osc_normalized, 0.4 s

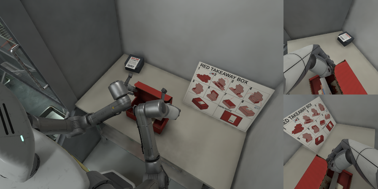R 622 -149 984, 53 42 -73, 21 -91 -36, 0, tips 17 40 134, 25 55 136, 7 57 134, -11 54 131. L 620 82 984, 54 -41 -73, -20 -91 36, 1, tips 17 -39 135, 25 -55 136, 6 -56 134, -11 -53 132. Base. Camera 120 -300 1827, 48 32 -82, 53 -85 -2

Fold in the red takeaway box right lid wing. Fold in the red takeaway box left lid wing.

[-0.158, 0.014, -0.142, 0.060, -0.429, -0.059, 1.00, 0.000, 0.000, 0.000, 0.000, 0.000, 0.000, -0.001, 0.007, 0.006, 0.000, 0.000, 0.000, -0.156, -0.011, -0.143, -0.052, -0.427, 0.056, 1.00, 0.000, 0.000, 0.000, 0.000, 0.000, 0.000, 0.000, 0.000, 0.000, -0.001, -0.007, -0.002, 0.000, 0.000, 0.000]
